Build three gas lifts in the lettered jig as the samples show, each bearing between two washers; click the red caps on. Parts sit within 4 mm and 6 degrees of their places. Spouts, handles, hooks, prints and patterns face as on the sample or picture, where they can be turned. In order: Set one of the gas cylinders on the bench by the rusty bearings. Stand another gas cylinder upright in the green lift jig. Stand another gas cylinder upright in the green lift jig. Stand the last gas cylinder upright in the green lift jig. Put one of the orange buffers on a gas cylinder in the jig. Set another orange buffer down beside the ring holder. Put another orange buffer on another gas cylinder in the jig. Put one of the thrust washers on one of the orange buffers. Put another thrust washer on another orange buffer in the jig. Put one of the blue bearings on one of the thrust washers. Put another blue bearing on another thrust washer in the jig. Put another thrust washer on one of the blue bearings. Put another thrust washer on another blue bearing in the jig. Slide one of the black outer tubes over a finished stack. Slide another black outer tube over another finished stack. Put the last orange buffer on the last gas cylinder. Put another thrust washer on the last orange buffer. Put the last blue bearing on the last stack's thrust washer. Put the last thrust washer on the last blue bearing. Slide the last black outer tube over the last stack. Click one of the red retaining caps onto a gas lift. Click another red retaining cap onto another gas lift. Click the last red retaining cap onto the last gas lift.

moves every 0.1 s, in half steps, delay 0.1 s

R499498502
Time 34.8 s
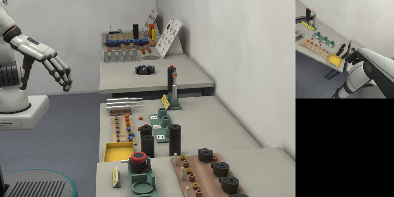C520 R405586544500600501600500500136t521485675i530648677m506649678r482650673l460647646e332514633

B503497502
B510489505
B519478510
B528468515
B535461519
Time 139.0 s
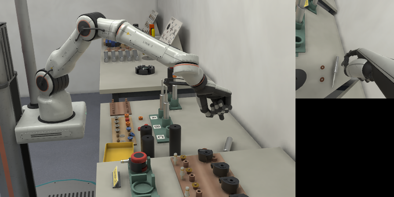C520 R562632549520596481565501576000t546611634i541656672m508557591r486553583l469553577e445540582

Rt500499502
Rt499484518i498499502m500498512
Rt494453537i496496503m499508548r500501502l501501501
Rt485401542i494489506m500544577r500501505l501501502
Rt482404526i495494503m502589570r500503509l501502506
Rt481422504i497497502m502582538
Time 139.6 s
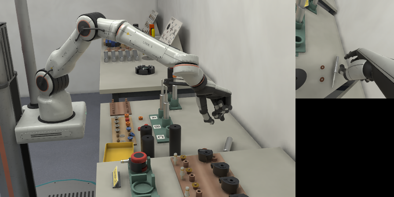C520 R562632549520596481565501576050t537543679i536649676m508578657r486554587l469554579e445540581

Rt488460494m501550508
Rm500517499r500501502l501501502
Rr500501502
hold
R498498501500502500500t499508501i500494501m500495500
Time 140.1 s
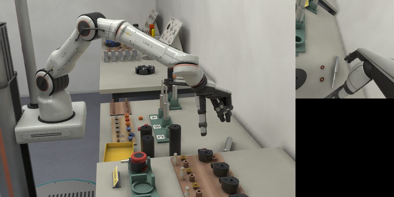C520 R562632549520596481565501576136t522485675i534649677m509649678r486557594l470555584e445540582

R501498502504506501500t500514501i500488501m500489500
R505500505508512500500t500515501i500487500m500487500
R509502507512520501500t500512500i500489500m500487500
R510502509516524502500t500512500i500489500m500487500
R511504511518528501500t500514500i500487500m500487500
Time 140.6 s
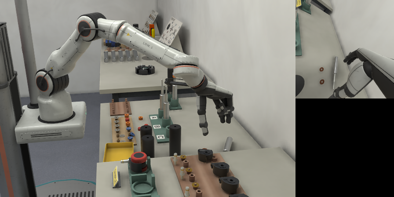C520 R563633550517598486574497567109t522502677i534632678m509633678r486557594l470556585e446540581

R513504512518530501500t500514500i500488500m500488500
R514504510518530501500t500512500i500488500m500488500
R514504510518528501500t500510500i500488500m500488500
R511506511518528503500t500509500i500488500m500488500
R511504511520530503500t500509500i500488500m500488500
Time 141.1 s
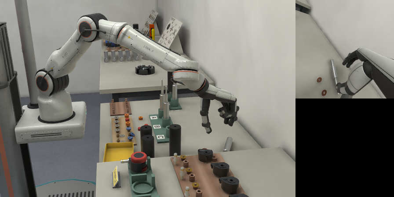C520 R567635554512599500589489544071t522521677i534612678m509613678r486557594l470556585e446541582

R511504511520530502500t500509500i500488500m500489500
R511504511518530501500t500509500i500489500m500489500
R511504511518530501500t500509500i500495500m500496500
R511506511518530501500t500503500i500497500m500496500
R512506510518528503500t500503500m500498500
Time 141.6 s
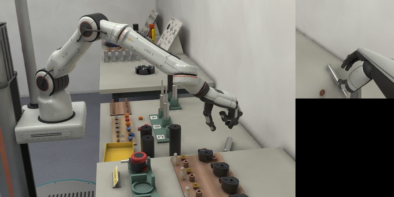C520 R571637557512598516598486514042t522535677i534597678m509599678r486557594l470556585e447541583

R512504510518528503500i500497500r500500499
R511506511518530501500t499500500i500499500m501500500r500499500
R509506511518530501500t500501500i500501500m501500500r500499500
R509506511518530503500i500501500r500500501
R509514511516528502500t500501500m500499500
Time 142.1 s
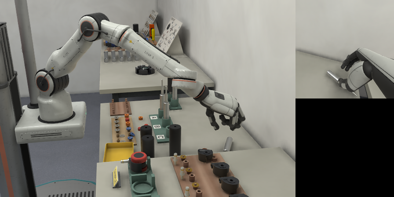C520 R574639561516594530598489483040t521536677i534596678m510597678r486556594l470556585e447540584

R510538509514522502500r500501500
R509556507510516501500
R506552502
R502532501500504500500
R500514500
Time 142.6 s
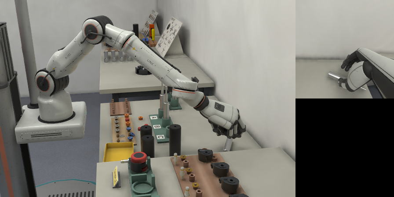C520 R577650562520591536594493468039t521536677i534596678m509596678r486557594l470556585e451544584

hold
hold
hold
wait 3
R500512500
R502530501501500498500
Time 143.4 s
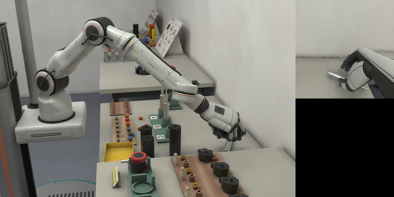C520 R577651562520591536594492467039t521536677i534596678m509596678r486557594l470556585e452545584

R502540501
R502536499
R502528499
R500524500
R498512499
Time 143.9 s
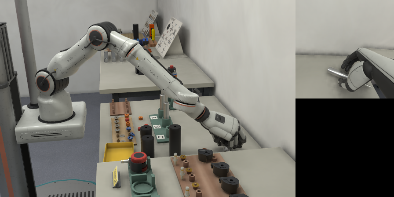C520 R579661562520591536594492467039t521536677i534596678m509596678r486557594l470556585e455550582

hold
R498498501
hold
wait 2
Rt500506500i500494500m500495500
Rt500511500i500488500m500489500
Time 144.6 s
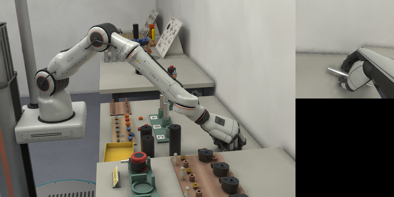C520 R578662562520591536594492467037t521538677i534595678m509595678r486557594l470556585e455550582

Rt500512500i500487500m500488500
Rt500511500i500488500m500488500
Rt500506498i499497499m499498499r500500499
Rt502520493i498492496m499493496r500500496l500500497
Rt503533487i497487494m498488493l501500496
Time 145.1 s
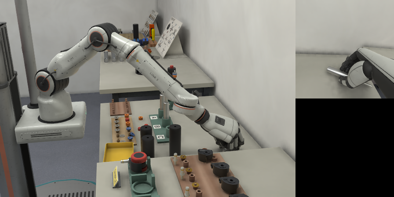C520 R578662562520591536594492467021t521545677i534586679m509587678r486557593l470556584e455550582

Rt504535486i497484493m499485492r500500496
Rt504535486i497481493m499482492r500500496l501501496
Rr500500496
Rt504534487r500500496l501501497
Rr499501496l500501497
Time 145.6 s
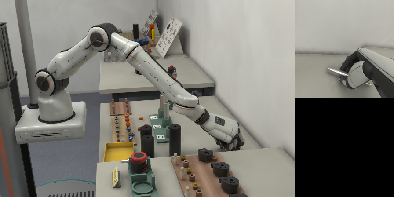C520 R578662562520591536594492467019t521547676i534586678m510587678r486557586l470557578e455550582

hold
R498488501r499501496l500501497
R496470501
R490446506497496497500r500501497l500501497
R480426511490490493500
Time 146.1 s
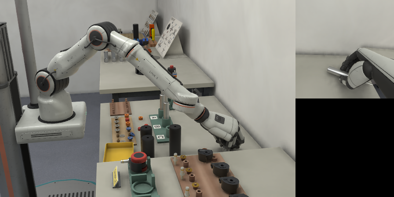C520 R578657562521591535594491468019t521547676i534585678m509587678r486558582l469558574e453547583

R471432515484486491500r500502498l500501498
R465456519479480488500
R462476523477476485500
R461482522477474485500r499502499
R461482520475474485500
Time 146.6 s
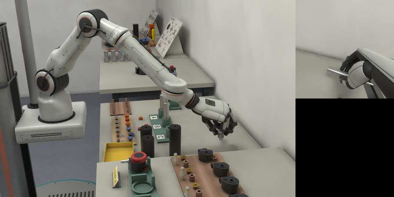C520 R569646567527594521596475489018t521547676i534585678m509587678r486560580l469559572e443536588

R461484520475476485500
R461484522477476485500
R461484522477474485500
R461484520477474485500
R461486520477476485500t505535486i497487495m499481491
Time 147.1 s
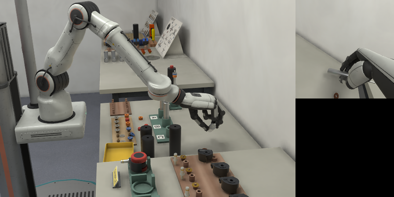C520 R560642571537593506591462518017t521547676i534582677m509587678r485561579l469559572e435529591

R461486520475476485500
R461486520477474487500
R462486518477474487500
R460486518477476485500
R459486520477476485500
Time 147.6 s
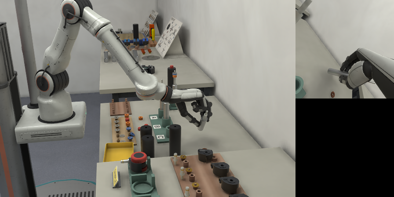C520 R550638576550586494578458546017t522547676i533583677m510587678r485561579l469559572e428524593

R461486520475474485500
R461486520475474487500
R462486518477476487500
R460486518477476485500
R460488518477476485500
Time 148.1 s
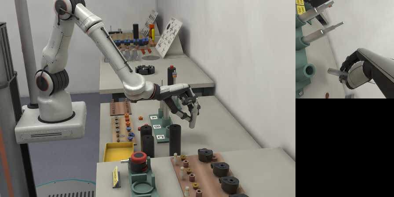C520 R541634581564576488559462572017t522547676i533583677m510587678r485561579l469559572e421520596

R460488518477474487500
R462488516477474487500
R462488516477476485500
R462488518475476485500
R462488516475476487500
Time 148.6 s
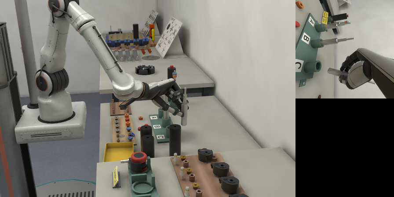C520 R531630586577562488535474590017t522547676i533583677m510587678r485561579l469559572e414518597

R463488514475476487500
R463488514477474487500
R463488514477474487500
R465496515477478487500
R467508514479478486500
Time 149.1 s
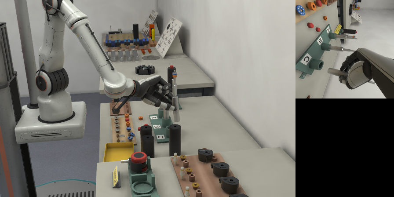C520 R522627590587549493512493599017t522547676i533583677m510587678r485561579l469559572e409516600

R474520509484484489500t503534487i498486496
R489530503493492496500
R498528501
R498516499499500502500
R498502499
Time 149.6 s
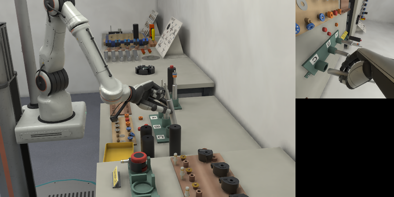C520 R519633592590544496504501600017t522547676i534583678m510587678r485561579l469559572e412517597

hold
hold
hold
hold
R500498500
Rt502534487i497487495m498480490
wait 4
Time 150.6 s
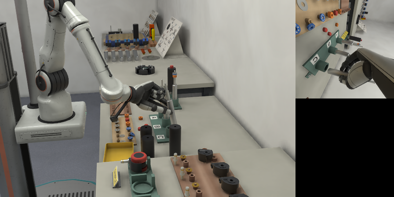C520 R519633592589545496504501600017t522547676i534583678m510587678r485561579l469559572e412517597

hold
R500496500501500504500
R502496501501500511500
R501496502500500515500
R501496502500500516500
R501494502499500518500
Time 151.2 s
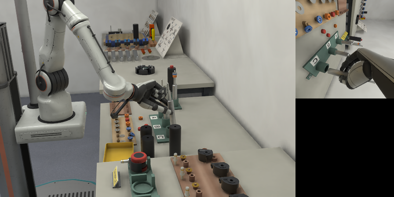C520 R519633592584553496504501600017t522547676i534583678m510587678r485561579l469559572e411517599

R502494501499500518500
R500494500500500515500
R500494500501500511500
R500496500500500506500
hold
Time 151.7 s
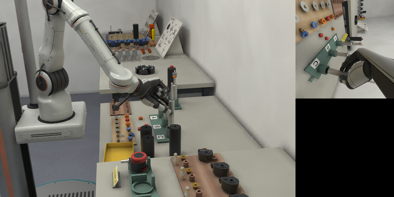C520 R519633592577564497504501600017t522547676i534583678m510587678r485561579l469559572e410516600

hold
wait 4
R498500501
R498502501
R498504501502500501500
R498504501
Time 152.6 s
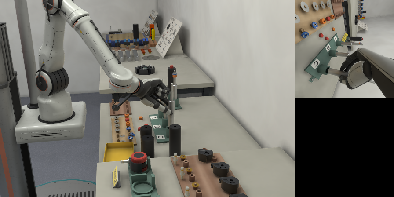C520 R519634592577564497504501600017t522547676i534583678m510587678r485561579l469559572e410516600

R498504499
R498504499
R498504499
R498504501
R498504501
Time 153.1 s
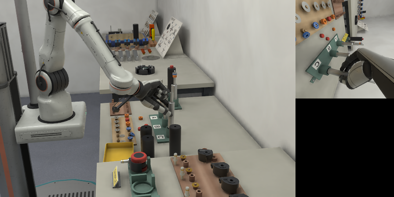C520 R519636592577564497504500600017t522547676i534583678m510587678r485561579l469559572e411517599

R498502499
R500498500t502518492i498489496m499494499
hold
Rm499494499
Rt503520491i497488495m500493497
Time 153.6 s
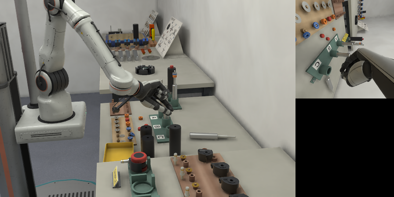C520 R519636592577564497504500600000t522564672i533576676m508574673r485561579l469559572e411517599

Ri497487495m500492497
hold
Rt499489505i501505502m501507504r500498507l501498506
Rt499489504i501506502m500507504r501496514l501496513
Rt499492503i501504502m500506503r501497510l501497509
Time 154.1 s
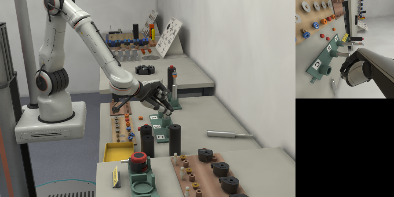C520 R519636592577564497504500600000t522558675i533579677m509578676r486558586l469557578e411517599

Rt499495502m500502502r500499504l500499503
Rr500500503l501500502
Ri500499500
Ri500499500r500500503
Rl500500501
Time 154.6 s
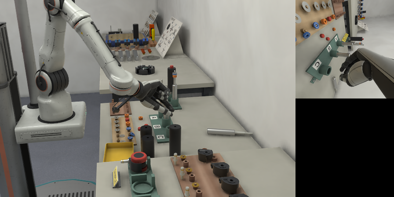C520 R519636592577564497504500600006t521553677i534580678m509580678r486557594l470555584e411517599

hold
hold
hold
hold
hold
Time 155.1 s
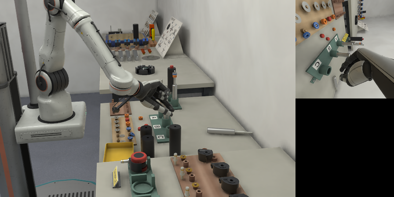C520 R519636592577564497504500600006t521553677i534579678m509580678r486557594l470555585e411517599

R500484500t500496500i500504500m500504500
R508468500499500502500t500490500i500510500m500510500
R538470504501502511500t500485500i500515500m500515500
R570484509502504521500t500486500i500514500m500514500
R590504511505506526500i500509500
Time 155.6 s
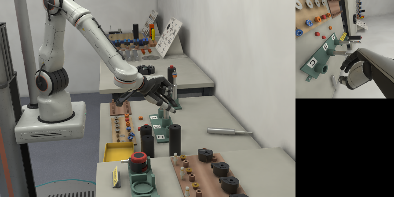C520 R527631593571570496505500600033t521539677i534594678m509594678r486557594l470555585e413517600

R599516511505506526500
R603522512505506528500
R601522512505508528500
R601522512505508526500
R603522512505506526500
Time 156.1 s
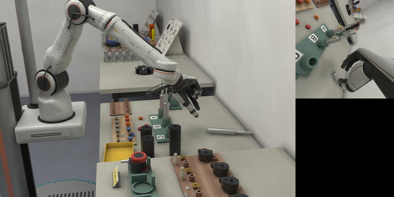C520 R554638596549587496512497599041t521536677i534597678m509598678r486557594l470555585e438530595

R595520510506506524500
R585520509505506520500
R576522509503506518500
R569528507503504518500
R557532506503504513500
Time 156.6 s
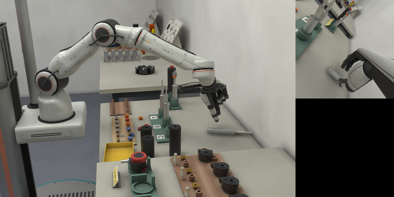C520 R576644599528596499517496599041t521536677i534597678m509598678r486557594l470555585e462554592

R532536505500504506500
R512530503500502500500
R502516501
hold
hold
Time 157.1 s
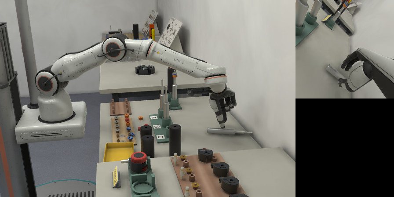C520 R580651599524597499518497598041t521536677i534597678m509598678r486557594l470555585e467563592

hold
hold
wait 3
R501514502
R503530503
R503538503502500501500
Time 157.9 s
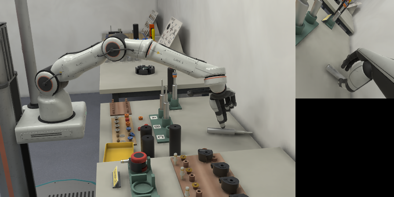C520 R581653599525597499518497598041t521536677i534597678m509598678r486557594l470555585e468564592

R501534502
R499530502
R499524502
R498514501
hold
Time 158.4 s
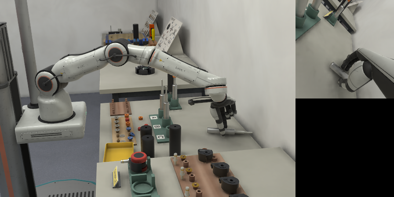C520 R581662600524597500518496598041t521536677i534597678m509598678r486557594l470555585e469568592

hold
Rt500505500i500497500m500496500
Rt500510500i500491500m500491500
Rt500513500i500488500m500487500
Rt500512500i500487500m500487500
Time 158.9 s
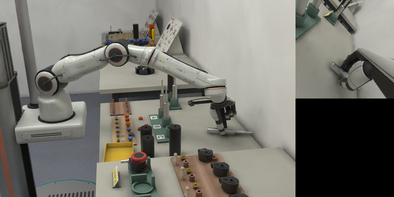C520 R581662600525597500518496598025t521544677i534590678m509589679r486557594l470555585e469568592

Rt500501499i500497499m500499499
Rt501506497m500499497r500500498l500500499
Rt502513495i499498498m500498497r500500496l501500496
Rt502516495i499496498m500495497r500500496l501501496
Rt502514496i499495498r500500496l501501496
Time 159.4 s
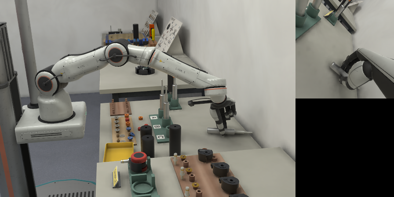C520 R581662600525597500518496598021t521546676i534588678m509588677r486557590l470556581e469568592

Ri499494499m499493498r500500496l501501496
Rr500500496
Rr500501496l500501497
Ri499494498m500494498r500501496l500501497
R500498500
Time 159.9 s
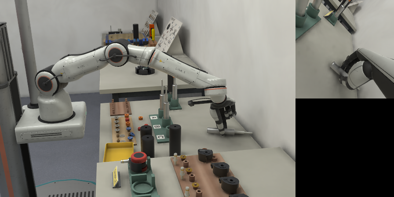C520 R581662600524597500518496598021t522546676i534588678m509587678r486558584l470557576e469568592

R500494500t501514496r499501496l500501497
R500490500
Rt500511497i499495498m500496498r499501497l500501498
Rt500513497i499494499m500495498r500502498l500501498
Rt500511497i499495499
